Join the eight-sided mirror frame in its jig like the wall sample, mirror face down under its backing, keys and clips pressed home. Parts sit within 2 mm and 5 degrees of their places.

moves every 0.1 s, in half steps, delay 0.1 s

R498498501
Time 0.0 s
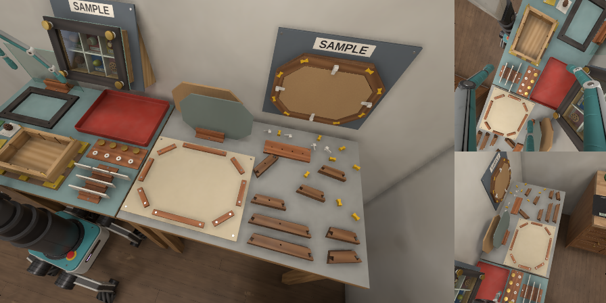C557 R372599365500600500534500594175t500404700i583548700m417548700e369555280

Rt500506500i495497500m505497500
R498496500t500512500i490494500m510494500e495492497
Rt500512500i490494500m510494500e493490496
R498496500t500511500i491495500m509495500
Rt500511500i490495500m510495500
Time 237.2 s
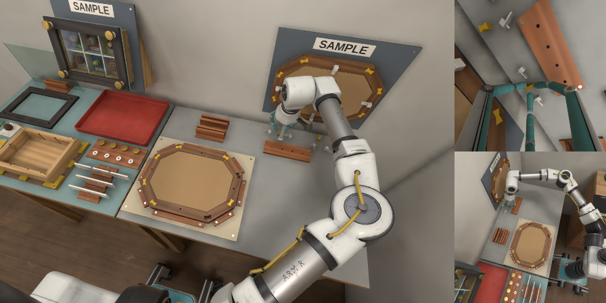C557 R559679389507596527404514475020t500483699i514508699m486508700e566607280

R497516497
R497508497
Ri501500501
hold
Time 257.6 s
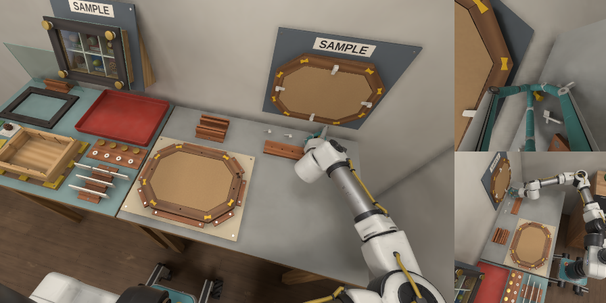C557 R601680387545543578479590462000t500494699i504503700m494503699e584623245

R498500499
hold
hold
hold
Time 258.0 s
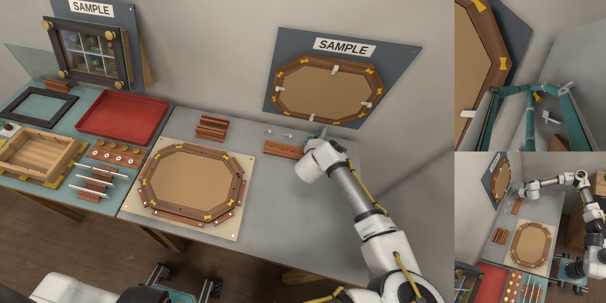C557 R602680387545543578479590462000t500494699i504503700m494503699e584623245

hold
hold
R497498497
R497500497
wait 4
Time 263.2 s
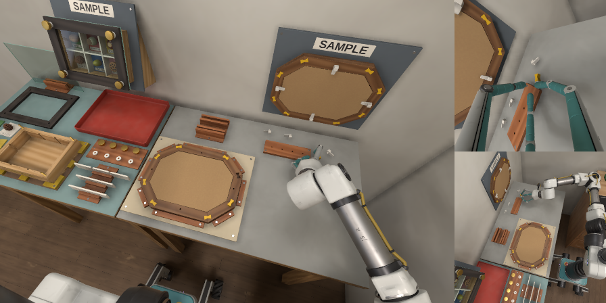C557 R584673355540559570471580448023t500482699i515509700m485509700e585628220

R515490516451490514500
R523486522433484519500
R528486529421478525500
R530486533417474532500
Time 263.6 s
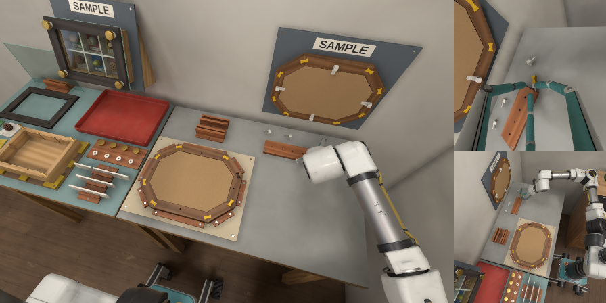C557 R587673356531579552469561427023t500482699i515509700m485509700e585622229

R527486533420472535500
R521488531429474534500e443450672
R518494526440478530500e435466665
R513502519458484522500
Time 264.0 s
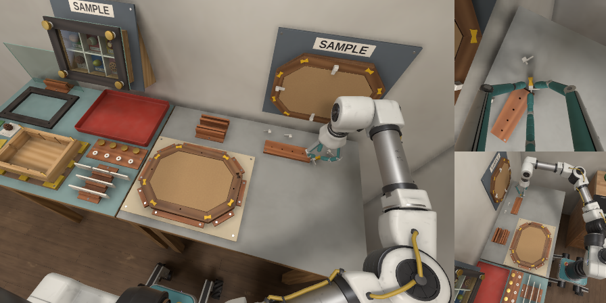C557 R590674359509598516474518405023t500482699i515509700m485509700e579612255

R508508512474490515500
R505510504486494507500
hold
hold
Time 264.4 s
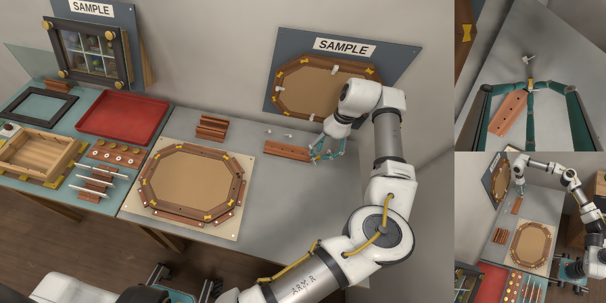C557 R591676360500600500479500402023t500482699i515509700m485509700e572610271

hold
hold
R498512499500502500500
R498524499500504500500
R497532497
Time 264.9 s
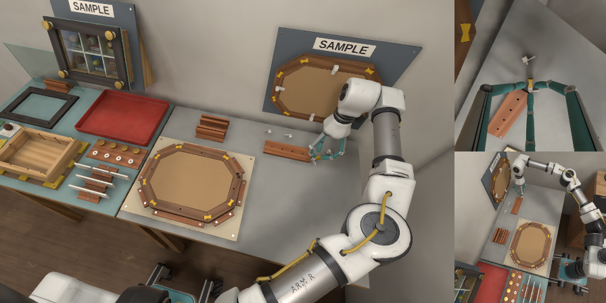C557 R591676360500600500479500402023t500482699i515509700m485509700e572610272

R497528497
R497518497501502498500
hold
Rm497501502
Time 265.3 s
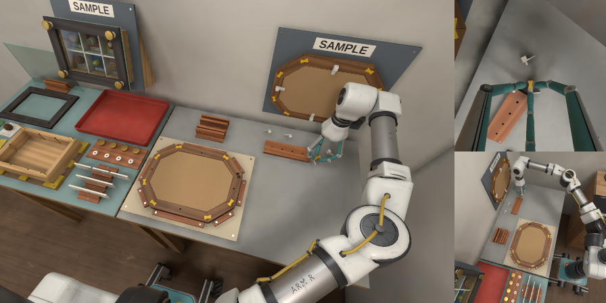C557 R591680360500600500478500402021t500482699i515509700m487508698e572612272

Rm496501503
Rm495502503
Rm494503504
R501510498
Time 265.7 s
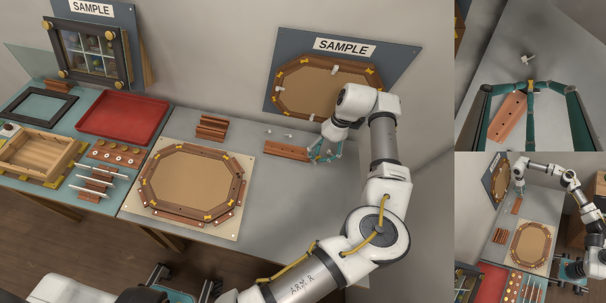C557 R591680360500600501477501403020t500482699i515509700m488507697e572612272

R501498498m493503505
R501484498
R500478497m493504505
R497476497m494503503
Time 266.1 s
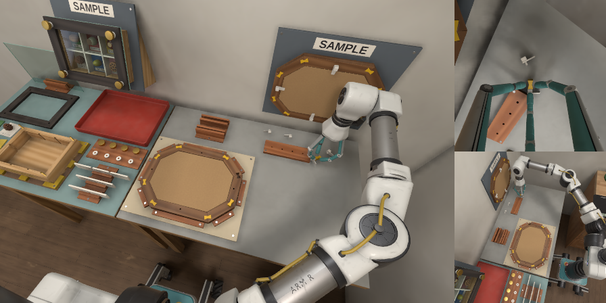C557 R592679360500600500477500403023t500482699i515509700m484508700e572612272

R495478496m498502501
Rm503499498
R497490497500500500500m504498497
Rm504498497
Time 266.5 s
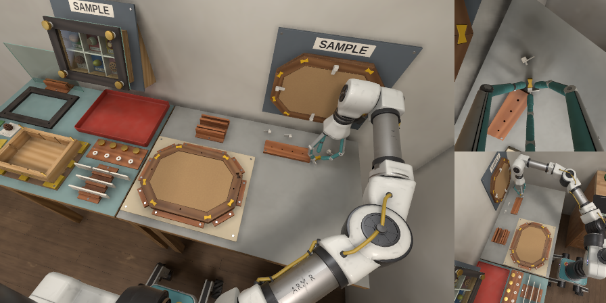C557 R591677360500600500477500403024t500482699i515509700m482510701e572611272

hold
hold
R497510500
R497522500
R498530499
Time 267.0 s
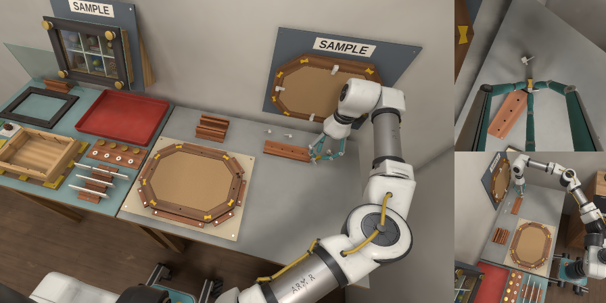C557 R592677360500600500477500403022t500482699i515509700m485509699e572610272

R498528499
R497518497
hold
Rm497502502
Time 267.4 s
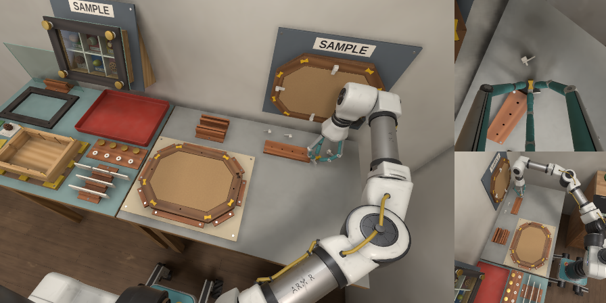C557 R591680361500600500477500403021t500482699i515509700m487507697e572612272

R501512498m496502503
Rm495503504
Rm495503505
R503510497m494504505
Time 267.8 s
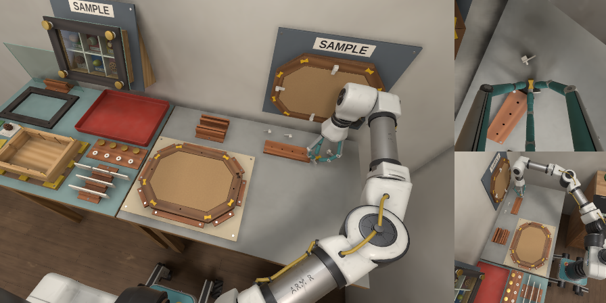C557 R591680361500600501477500403020t500482699i515509700m488507697e572612272

R503498497m493504505
R503484497
R501478498m493505504
R498476499m494504503
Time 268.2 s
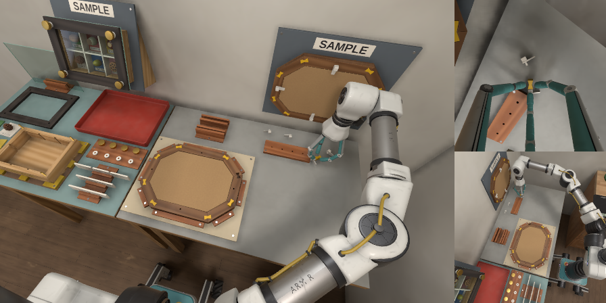C557 R592679360500600500477500403023t500482699i515509700m484509701e572612272

R496478499m499501500
Rm503498498
Rm504497497
Rm503498498
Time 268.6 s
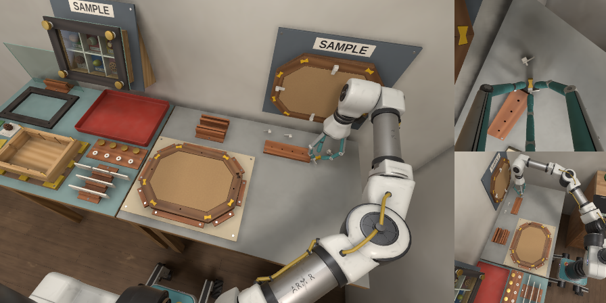C557 R592677361500600500477500403024t500482699i515509700m483510701e572611272

R497496497
hold
R497498497
R498510496
R498520496
R498528496500502500500
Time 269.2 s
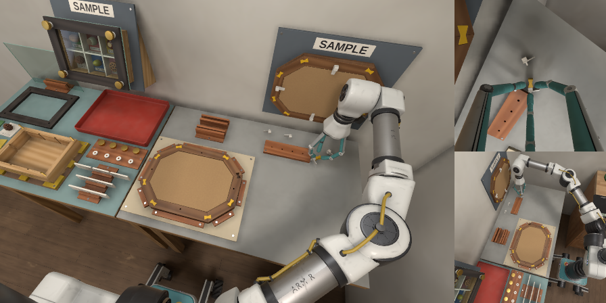C557 R592677361500600500477500403023t500482699i515509700m484509700e572611272

R497526497
R497518497
R498514499
Rm498501502
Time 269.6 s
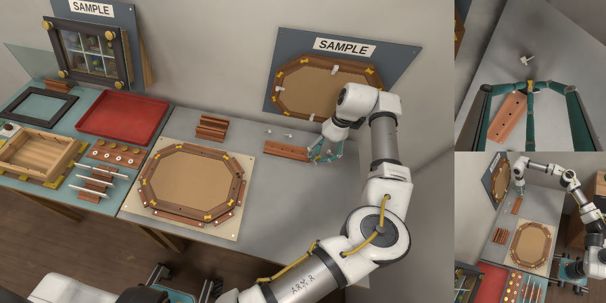C557 R591680360500600500477500403021t500482699i515509700m487508698e573612272

hold
Rm496502503
Rm496502504
R503508497m495503504
R503496497
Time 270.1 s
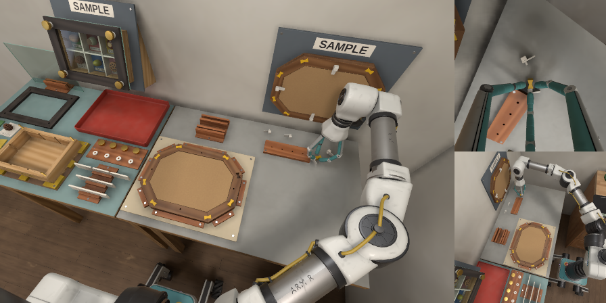C557 R591680360499600501476500403021t500482699i515509700m487507697e572613272

R501484498m494503504
R501476498m494503504
R498474499m496502503
Rm501500500
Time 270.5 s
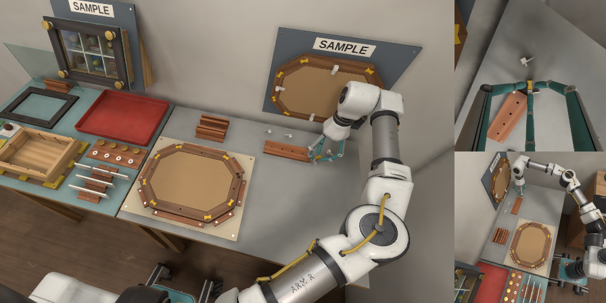C557 R592678360500600500476500403025t500482699i515509700m482510702e572612272

R495486496m503499498
Rm504498497
hold
hold
R497508500500496500500
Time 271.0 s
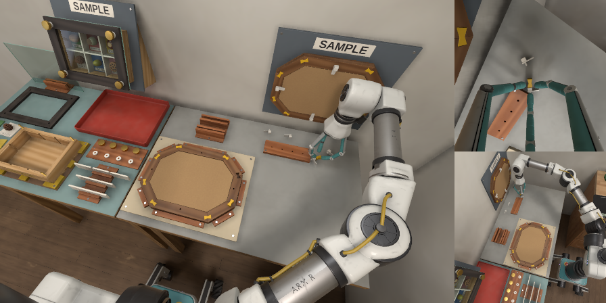C557 R592676360500600500476500403022t500482699i515509700m485509699e572611272

R497520500500494500500
R497528500
R497528500
R496518499
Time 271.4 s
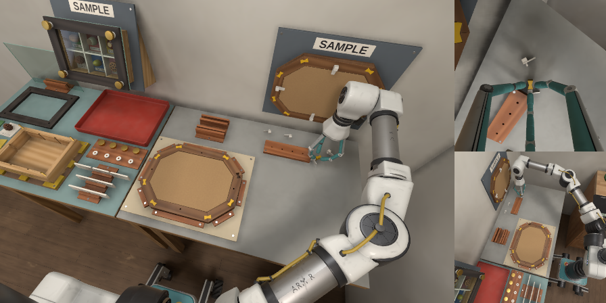C557 R592680361500600500479500402022t500482699i515509700m486508699e572612272

hold
Rm497502502
R501510498m496502503
Rm495503504
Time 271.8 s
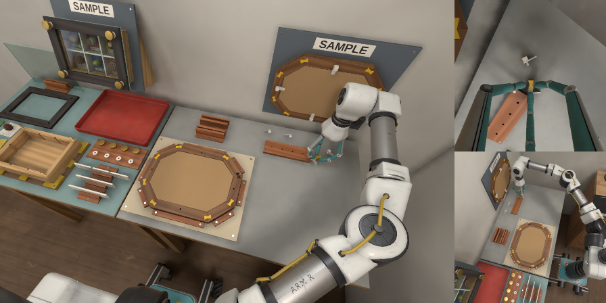C557 R591680361500600500479500402020t500482699i515509700m488507697e572613273

hold
Rt500502500i497498499m497502503
Rt500504500i495497500m500500502
Rt500504500m501499502
Rt500504500i496497500
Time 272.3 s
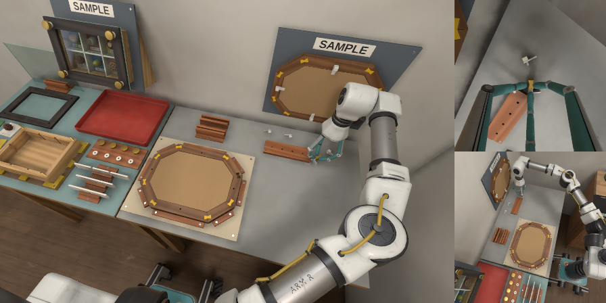C557 R591680361499600500479500402015t500485699i511507700m489507698e572613273

Rt500504500i495497500
Rt500504500i495497500m501499502
Rt500504500i496497500
Rt500504500i495497500
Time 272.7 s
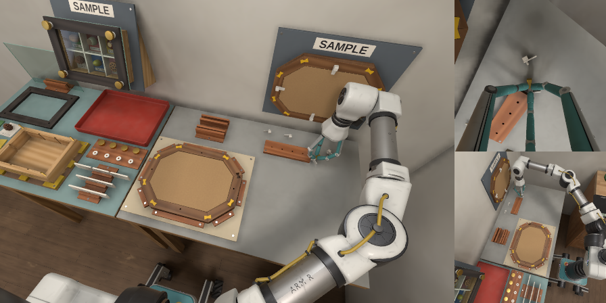C557 R591680361499600500479500402007t500490699i506504700m489507698e572613273

Rt500505500i499499499
Rt500505500i500500499m502499501
Rt500505500m502498501
Rt500500499
Rt500500499
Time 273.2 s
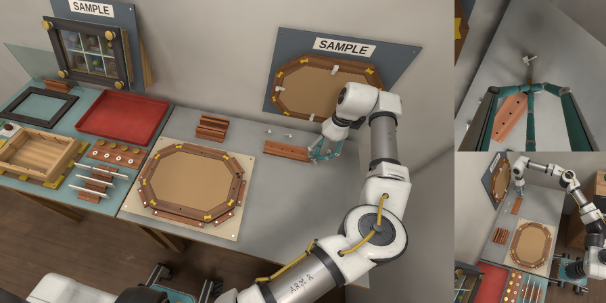C557 R591680361499600501479500402005t500494700i506504699m489508698e572613273

Ri501499500m502498501
Rt500499501m502499502
hold
Rm502499501
Rt500499500m503498501
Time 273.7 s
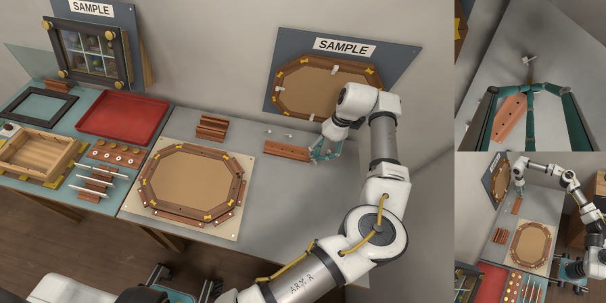C557 R591680361500600500479500402002t500493699i506504699m493504699e572613273

hold
Rm503498501
Rt500501500m499501501
Rt500506498i494497497m504498498
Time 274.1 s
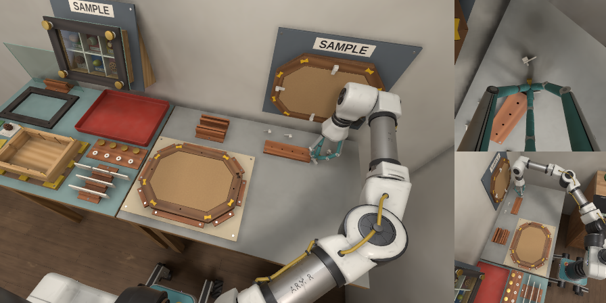C557 R592680361500600500479500402000t500492699i507503699m496502698e572613273

Rt500508497i491495496m506497497
hold
R497506495500498500500i491495497m507496498
R487496491500494500500t500507498i490494497m509495497
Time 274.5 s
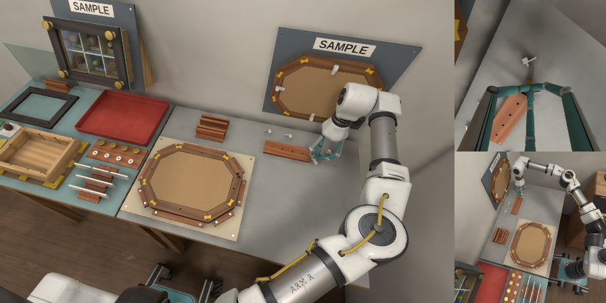C557 R592680361500600501479501402000t500494698i506504698m496502698e572613273

R472480487498486499500t500509497i489493496m510494496e501484490
R441456476498470499500e505476473
R409436465500454500500t500505498i493496497m506496497e510472464
R378438451500438500500t500506498i492495497m508495497e515476455
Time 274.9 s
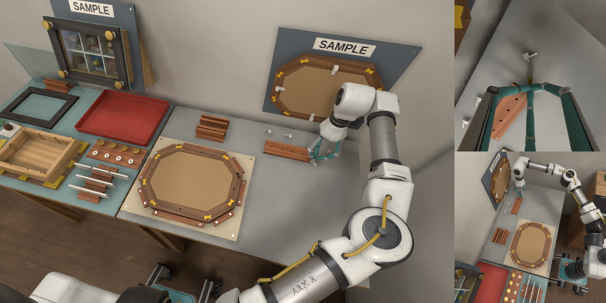C557 R588678360500600500486500401000t500495698i505503699m496502698e573611270

R358456442500426500500t500502501i497498501m502499501e515484452
R368478448499432502500
R411490463499454502500t500503500
R454496479499476502500t500506498i493496497m507496497
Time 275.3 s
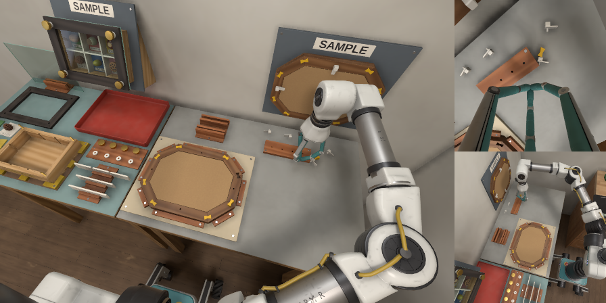C557 R569671352501600501521501402000t500494700i506503700m495503700e575607262

Rt500510496i487492494m513492494
R494498498t500507498i491495496m509495497
Rt500505498i493496497m507496497
hold
